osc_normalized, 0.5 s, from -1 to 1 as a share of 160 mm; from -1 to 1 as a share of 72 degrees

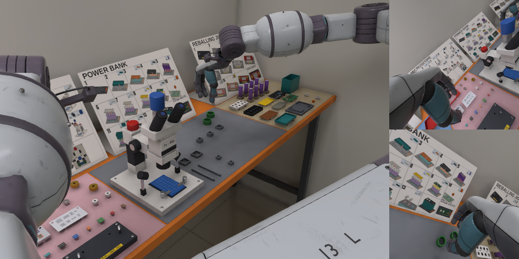R 890 -272 123, -1 0 -100, 96 -27 -1, 43, tips 21 27 153, 30 90 155, 6 90 155. L 726 419 225, 0 0 -100, -94 33 0, 42, tips 21 -27 153, 30 -89 155, 6 -89 154. Base. Camera 129 645 608, 59 -66 -47, -75 -66 -2

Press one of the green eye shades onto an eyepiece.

[-0.003, 0.003, -0.401, 0.000, 0.000, 0.000, 0.28, 0.000, 0.000, 0.000, 0.000, 0.000, 0.000, 0.000, 0.000, 0.000, 0.000, 0.000, 0.000, 0.000, 0.000, 0.000, 0.30, 0.000, 0.000, 0.000, 0.000, 0.000, 0.000, 0.000, 0.000, 0.000, 0.000, 0.000, 0.000]
